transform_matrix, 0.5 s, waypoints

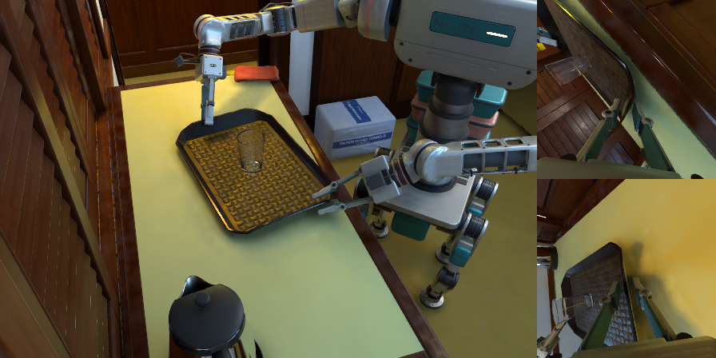R 536 -608 38, 60 29 -74, -43 -66 -61, 27. L 689 -167 37, 38 -76 -52, 45 65 -62, 27. Camera 1461 105 834, -65 -36 -67, -48 88 0
right matrix: 0.669 -0.435 0.603 0.536 -0.693 -0.658 0.295 -0.608 0.268 -0.615 -0.742 0.038; gripper: 0.027
left matrix: -0.810 0.446 0.382 0.689 -0.003 0.647 -0.763 -0.167 -0.587 -0.619 -0.522 0.037; gripper: 0.027

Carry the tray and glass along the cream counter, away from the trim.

right matrix: 0.666 -0.435 0.605 0.523 -0.694 -0.660 0.288 -0.626 0.274 -0.612 -0.742 0.078
left matrix: -0.808 0.448 0.382 0.688 -0.001 0.648 -0.762 -0.144 -0.589 -0.616 -0.523 0.077
